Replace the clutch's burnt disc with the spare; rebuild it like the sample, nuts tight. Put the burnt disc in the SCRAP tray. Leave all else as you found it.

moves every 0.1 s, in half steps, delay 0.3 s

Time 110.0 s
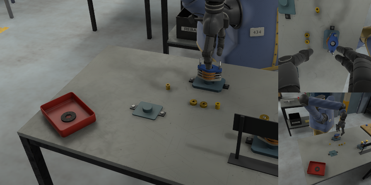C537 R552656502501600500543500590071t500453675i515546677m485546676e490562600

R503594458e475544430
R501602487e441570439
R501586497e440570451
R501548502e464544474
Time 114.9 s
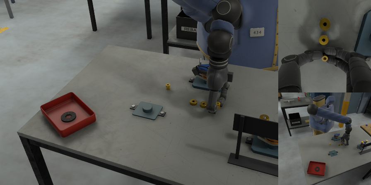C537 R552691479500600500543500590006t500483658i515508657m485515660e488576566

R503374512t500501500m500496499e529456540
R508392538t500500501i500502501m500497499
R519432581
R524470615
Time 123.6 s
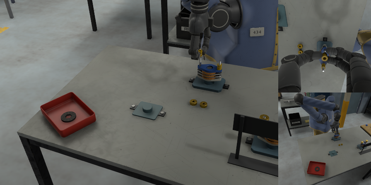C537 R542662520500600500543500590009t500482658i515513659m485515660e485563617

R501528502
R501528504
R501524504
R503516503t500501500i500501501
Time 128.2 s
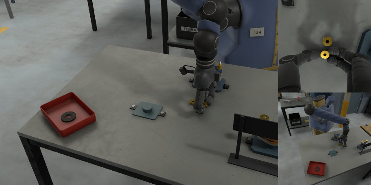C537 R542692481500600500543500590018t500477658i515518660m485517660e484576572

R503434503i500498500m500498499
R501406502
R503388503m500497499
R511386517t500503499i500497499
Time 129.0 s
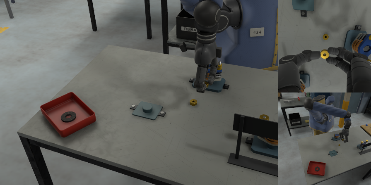C537 R543664483500600500543500590016t500477658i515517660m485516660e492564585

R559500595t500503499i500497498
R546508572
R533512551
R519510527
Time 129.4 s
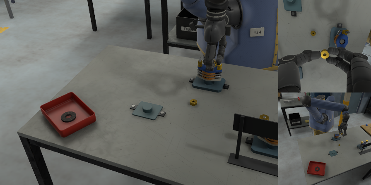C537 R554658501500600499543501590016t500478659i515517661m485516660e489563594

Rt500502499i500497499
Rm500497498
Rt500502500
hold
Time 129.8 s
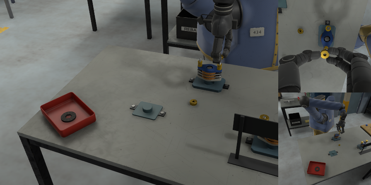C537 R560661510500600500543501590016t500478659i515517660m485516660e487564596

R502504506
R503510507
R503514507
R502514506
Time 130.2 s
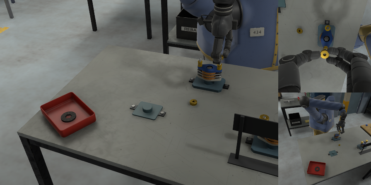C537 R560661510500600500543500590017t500477659i515517661m485516660e487564596

R503512503
R503510501
R501508502t500503499
hold
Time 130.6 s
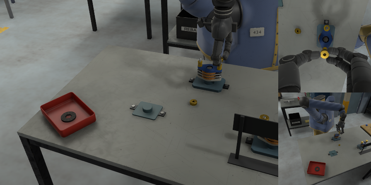C537 R560664511500600500543500590017t500477659i515517661m485516660e486566595

hold
R499506498t500502499i500498499
R503514490t500501500i500499500m500499500
R523510478t500499500i500501500m500501500
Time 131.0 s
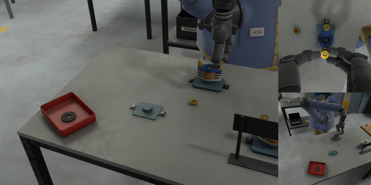C537 R561666511500600500543500590016t500478659i515517661m485516660e486566594

R545504472t500497500i500501500m500502500
R538504493t500495500i500499500m500504500
R508504527t500495500i500498499m500505500
R465498548t500498500i500500499
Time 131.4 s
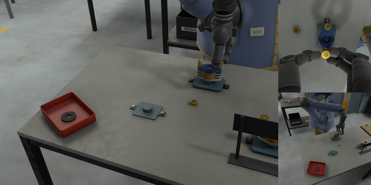C537 R562667509500600500543500590019t500478659i515523661m485517660e487566592

R437496547i500502499m500504500
R434498518t500502500
R457498489t500505499
R505498470t500502499
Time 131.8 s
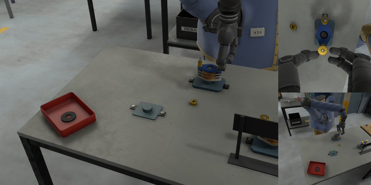C537 R561668513500600500543500590030t500470660i515523661m485522660e483569596

R547498466
R568498466m500496499
R566498472m500493498e538484448
R541496501i500496499m500497499
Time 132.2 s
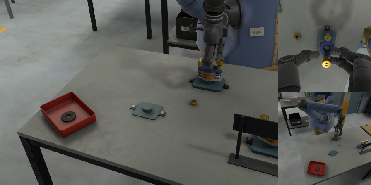C537 R555668512501600500543499590029t500474659i515524660m485528661e482569596

R507500534i500494498m500499500
R467498552i500497499m500501500
R438496544i500499500
R436498517
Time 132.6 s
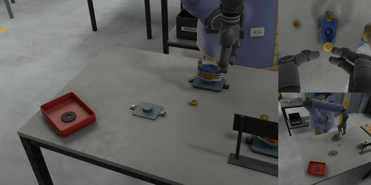C537 R566669508499600500543500590027t500475658i515525660m485523660e488566590

R455500490t500505499
R503500471
R547498466
R570496466m500496500
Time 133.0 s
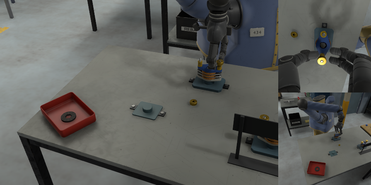C537 R555668514501600500543500590027t500474658i515523660m485524660e480571597

R566498472t500499500m500493499
R541498501m500497500
R507500534i500494499
R464498551m500501500
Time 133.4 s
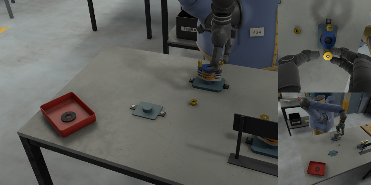C537 R561668508500600501542500591029t500475659i515528661m485526660e487567591

R436496545i500499500e440540550
R434500518t500503499
R455500490t500505499i500501500
R503498471t500502500
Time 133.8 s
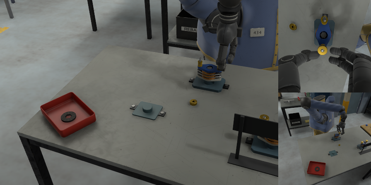C537 R563668512500600500543500590029t500472659i515523660m485523660e485567593

R547498466
R570498466m500496499
R566498472m500493498
R539496502i500496499m500497499
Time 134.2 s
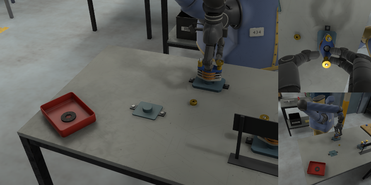C537 R556669511501600500542499591029t500475659i515524660m485529661e483569593

R507500534i500494498m500499500
R466498550m500501500
R438496544i500499500
R434498518
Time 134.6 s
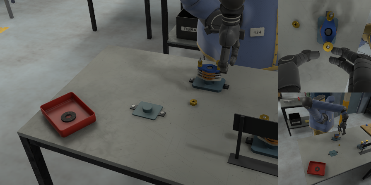C537 R566669508499600500543500590026t500475659i515525660m485523660e488566590

R454500492t500505498
R503500471t500501499e510498472
R547498466e532482451
R570496466
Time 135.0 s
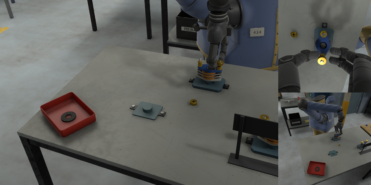C537 R554669514501600500543500590026t500475659i515523660m485524660e479571597

R566498472m500494499
R541498501
R511500532m500499500
R480498542
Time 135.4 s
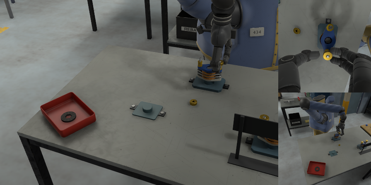C537 R561669508500600501543500591029t500475658i515527661m485526660e486567590

R465496531
R469498504t500501500
R484500487t500505499
R497498486t500504499
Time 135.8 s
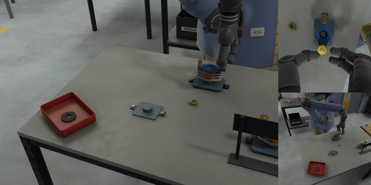C537 R564669512500600499543500591029t500471659i515524660m485523660e484568593

Rt500501500
hold
hold
R528498483
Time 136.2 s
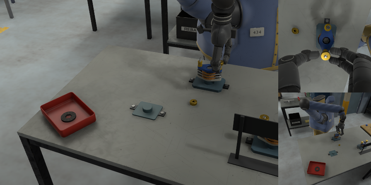C537 R560669510500600500543500590026t500475659i515524660m485523660e484569592

R548498470
R539496495
R510498530
R479496545
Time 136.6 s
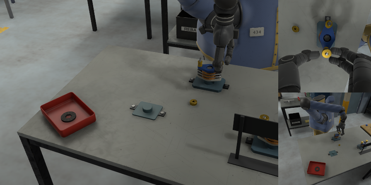C537 R565669507500600500543500590027t500475659i515527661m485523660e488566588

R463496532
R469498504
R484500487t500505498
R497498486t500504498
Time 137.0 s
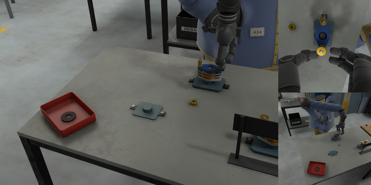C537 R564669512500600499543500591030t500471660i515524660m485523660e485567591

hold
Rt500500499
R501498502t500499500
Rt500497501i500503500m500503500
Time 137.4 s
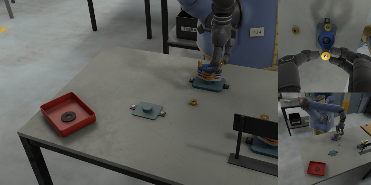C537 R560669510500600500543500590026t500475658i515524660m485523660e484568592

R503496501
Ri500502500
R501494502t500499500
R501490502e493508498
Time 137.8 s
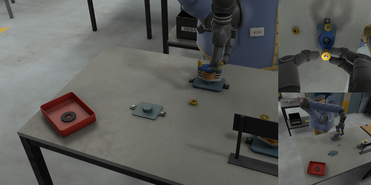C537 R560669510500600500543500590028t500474658i515525660m485525660e484568592

R500474500
R493458494
R470456473
R443470449
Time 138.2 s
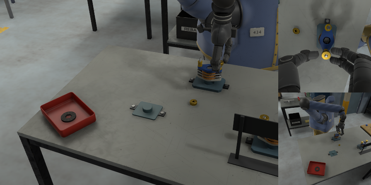C537 R560667510500600500543500590031t500473659i515526660m485526660e484568593

R423488431
R413498423
R413512423
R423530431
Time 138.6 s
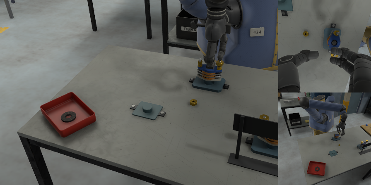C537 R549661500501600500543499590031t500472659i515526660m485526660e486567593

R453566458
R480596482
R497596497
R501576504
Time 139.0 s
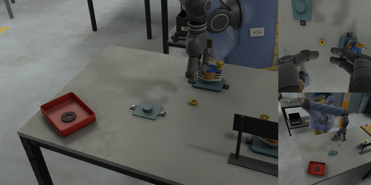C537 R534668486501600501543499590031t500472659i515526660m485526660e485570586

R504540505
R503512503
hold
hold
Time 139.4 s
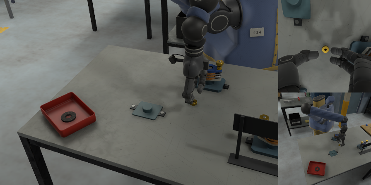C537 R533684486500600501543499590031t500472659i515526660m485526660e480576582

R501516502
R500534500
R500536500
R501524504
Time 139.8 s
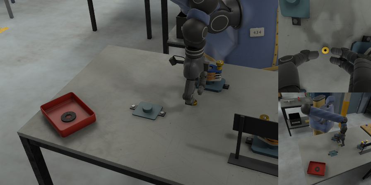C537 R533686486500600500543500590031t500472659i515526660m485526660e479577581

R501512504
hold
hold
Rt500505500i500496500m500496500
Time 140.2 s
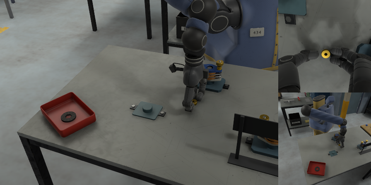C537 R533692486500600500543500590031t500472659i515526660m485526660e478580579

Rt500511500i500489500m500489500
Rt500502499i500499499m500499499
Rt500502499i500498499m500499499
Rm500500499
R503490503
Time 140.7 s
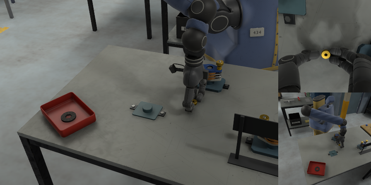C537 R533692485500600500543500590018t500479659i515520660m485520660e477580578

R503480503m500499500
R501456502500496500500t500502499i500498500m500499500e504492509
R501432502500490500500m500499500
R501406502500484500500
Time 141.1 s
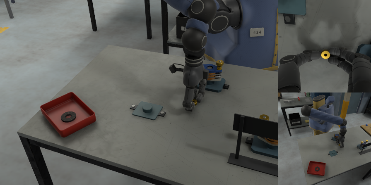C537 R533692486500600500543500590019t500479658i515521659m485521659e477580579

R501390504500484500500t500503501i500496501m500496501
R506386519501484502500
R514400540501484502500m500496501
R525434574500482500500i500499500m500499500
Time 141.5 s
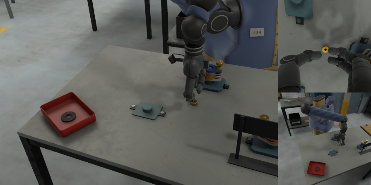C537 R533676486500600500535500594016t500481657i515519659m485520659e483572585

R529474583500484500500t500498500
R516496552t500501499i500498499m500499499
R506500515t500499500i500499500m500499500
Rt500502499i500498499
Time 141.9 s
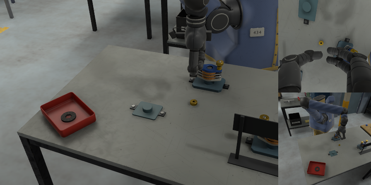C537 R536659494500600499525500597010t500483658i515515660m485516660e486566595

Rt500503499i500498499m500498499
Rt500501501i500501500m500500501
R500502500500502500500t500494502i500507501m500506501
R497526486500508500500t500488502i500513501m500512501
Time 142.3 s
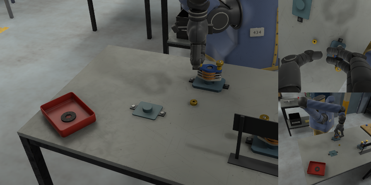C537 R538659500500600500521500598009t500483658i515514660m485515660e484566599

R492556469500516500500m500510500
R486584454500520500500t500494500
R481594447500522500500t500498499
R484586455500522500500
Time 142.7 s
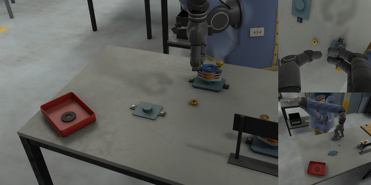C537 R537663498500600500525500597024t500476659i515522660m485522660e483569594

R489566466498520501500
R496532484
hold
hold
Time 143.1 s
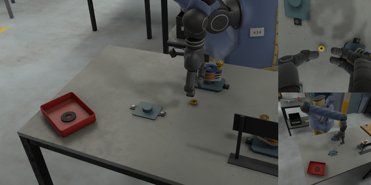C537 R533682487500600501540499592031t500473658i515526660m485526660e480576582

hold
R504516499
R504534499
R504538500
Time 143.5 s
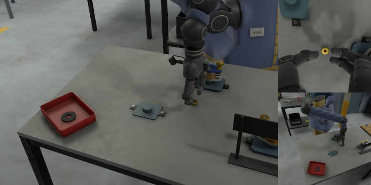C537 R533684486500600500543500590031t500473658i515526660m485526660e479577581

R503526503
R503512503
hold
hold
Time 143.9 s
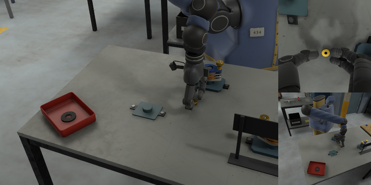C537 R533690485500600500543500590031t500473658i515526660m485526660e478579579

Rt500506500i500492500m500492500
Ri500489500m500489500
Ri500494500m500495500
Rt500503500i500495500m500495500
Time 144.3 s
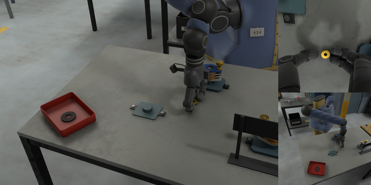C537 R533692486500600500543500590028t500474658i515525660m485524660e478580578

Rt500499499i500499499m500500499
Rt500500499i500498499m500498499
R501498502m500499499
Rt500503499i500497499m500497499
R501492502
R501486502
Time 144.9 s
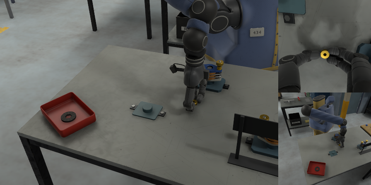C537 R533692485500600500543500590018t500477658i515518660m485517660e478580578

R501470502500498500500i500497499m500499500
R501446502500492500500t500502500
R503418501500486500500
R503394501500484500500
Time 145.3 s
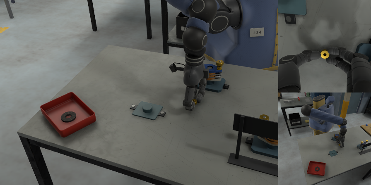C537 R533691485500600500543500590017t500478658i515518660m485516659e478580579

R504384511500484500500t500502499
R508390527500484500500
R518414555500484500500t500503499i500496499m500498500e511474556
R529456590501484502500e486496563
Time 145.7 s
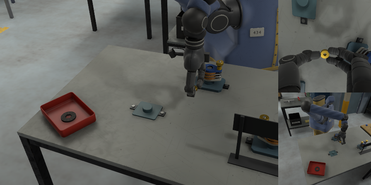C537 R533673485500600500534500594017t500478659i515518660m485516660e483572584

R535488609501482502500t500504499m500497499e475506572
R535498611500482500500i500496498e493490585
R534502596502484499500e498490576
R527510573502486499500
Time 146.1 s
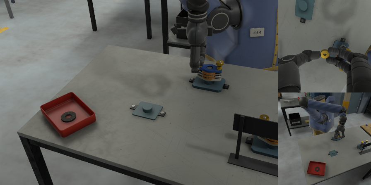C537 R538659499500600499522501597016t500478658i515518661m485515660e486566597

R514514542502488499500
hold
Rt500502499m500498499
R503496503
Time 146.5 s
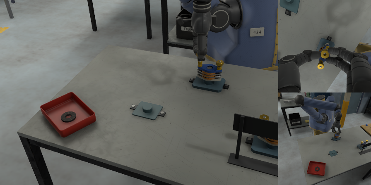C537 R543660517500600499511501599016t500478659i515518661m485515660e484565612

hold
hold
R504504505
R505512507
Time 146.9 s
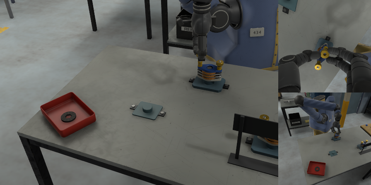C537 R544661518500600500509500600016t500478659i515518661m485515660e483566613

R503514507
R501514504
R501512504
R503510501
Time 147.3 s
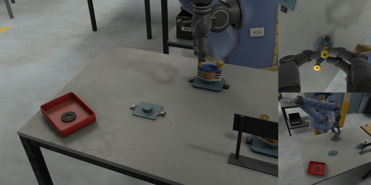C537 R544663519500600500509500600016t500478659i515518661m485515660e482567613

R503506501
hold
R501496502
hold
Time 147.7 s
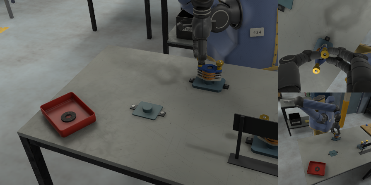C537 R544666519500600500509500600016t500478659i515518661m485515660e481568612

R501498502t500502500i500497499m500498499
R501506497t500501500i500499500m500499500
R506512493t500499500i500501500m500501500
R530510488t500497500i500502500m500502500
R553506488t500496500i500503500m500503500
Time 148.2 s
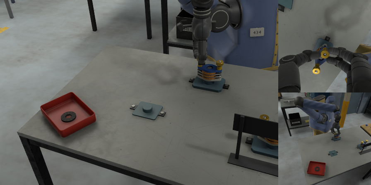C537 R544666519500600500509500600016t500478659i515518661m485516660e480568611

R537504507t500495500i500500499m500505500
R499502530t500498500i500498499
R451498534m500505500
R425496521t500501500
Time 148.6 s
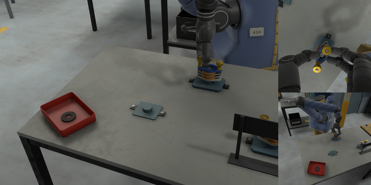C537 R550668517499600500510500600024t500475659i515525662m485518661e483566607

R432500492
R464500474t500506498
R514498471t500502499
R556496484
